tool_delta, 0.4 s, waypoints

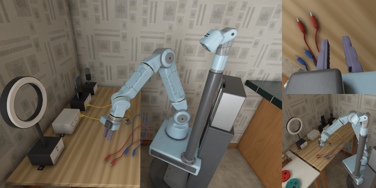R -134 548 518, -28 90 -34, -78 0 63, 23. Base. Camera 631, 2 49 87, 100 -5 0

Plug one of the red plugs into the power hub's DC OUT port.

R500459516506500487500 B500500500
